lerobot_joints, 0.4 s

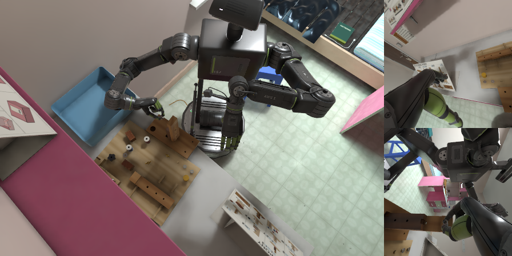R joints 2 56 22 109 132 -101 -114, 326 -292 243, 43 64 -64, -70 68 22, 2, tips 15 35 124, 16 59 125, 7 45 63, -10 43 56, -22 41 51. L joints 112 19 -81 110 78 -98 89, 427 -4 352, 0 0 -100, -100 0 0, 96, tips 15 12 123, 21 -106 124, 4 -106 125, -13 -107 122, -28 -104 102. Torso joints 406. Base. Camera 762 -107 1261, -36 -3 -93, -11 99 1
{"right_j1.pos": 2.5, "right_j2.pos": 56.4, "right_j3.pos": 21.7, "right_j4.pos": 109.3, "right_j5.pos": 132.0, "right_j6.pos": -100.5, "right_j7.pos": -114.1, "right_grip.pos": 2, "right_thumb_x.pos": 14.9, "right_thumb_y.pos": 34.5, "right_thumb_z.pos": 123.9, "right_index_x.pos": 15.8, "right_index_y.pos": 58.8, "right_index_z.pos": 125.0, "right_middle_x.pos": 6.7, "right_middle_y.pos": 45.0, "right_middle_z.pos": 63.2, "right_ring_x.pos": -10.2, "right_ring_y.pos": 42.9, "right_ring_z.pos": 55.8, "right_little_x.pos": -22.2, "right_little_y.pos": 41.5, "right_little_z.pos": 50.8, "left_j1.pos": 112.1, "left_j2.pos": 18.9, "left_j3.pos": -81.2, "left_j4.pos": 109.6, "left_j5.pos": 77.9, "left_j6.pos": -98.2, "left_j7.pos": 88.8, "left_grip.pos": 100, "left_thumb_x.pos": 15.1, "left_thumb_y.pos": 12.0, "left_thumb_z.pos": 123.1, "left_index_x.pos": 21.1, "left_index_y.pos": -105.7, "left_index_z.pos": 124.2, "left_middle_x.pos": 4.0, "left_middle_y.pos": -106.2, "left_middle_z.pos": 125.3, "left_ring_x.pos": -12.5, "left_ring_y.pos": -106.9, "left_ring_z.pos": 121.6, "left_little_x.pos": -28.1, "left_little_y.pos": -104.4, "left_little_z.pos": 102.2, "t1.pos": 405.9, "forward.pos": 0.0, "left.pos": 0.0, "turn_left.pos": 0.0}

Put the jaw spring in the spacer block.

{"right_j1.pos": 5.9, "right_j2.pos": 59.9, "right_j3.pos": 7.4, "right_j4.pos": 109.2, "right_j5.pos": 126.5, "right_j6.pos": -99.8, "right_j7.pos": -132.5, "right_grip.pos": 0, "right_thumb_x.pos": 15.1, "right_thumb_y.pos": 40.8, "right_thumb_z.pos": 122.0, "right_index_x.pos": 16.7, "right_index_y.pos": 52.3, "right_index_z.pos": 123.0, "right_middle_x.pos": 6.6, "right_middle_y.pos": 45.1, "right_middle_z.pos": 63.2, "right_ring_x.pos": -10.7, "right_ring_y.pos": 42.3, "right_ring_z.pos": 56.4, "right_little_x.pos": -21.9, "right_little_y.pos": 41.5, "right_little_z.pos": 50.7, "left_j1.pos": 112.1, "left_j2.pos": 18.9, "left_j3.pos": -81.2, "left_j4.pos": 109.6, "left_j5.pos": 78.0, "left_j6.pos": -98.3, "left_j7.pos": 88.8, "left_grip.pos": 100, "left_thumb_x.pos": 15.1, "left_thumb_y.pos": 12.0, "left_thumb_z.pos": 123.1, "left_index_x.pos": 21.1, "left_index_y.pos": -105.7, "left_index_z.pos": 124.2, "left_middle_x.pos": 4.0, "left_middle_y.pos": -106.2, "left_middle_z.pos": 125.3, "left_ring_x.pos": -12.5, "left_ring_y.pos": -106.9, "left_ring_z.pos": 121.6, "left_little_x.pos": -28.1, "left_little_y.pos": -104.4, "left_little_z.pos": 102.2, "t1.pos": 405.7, "forward.pos": 0.1, "left.pos": 0.1, "turn_left.pos": 0.0}
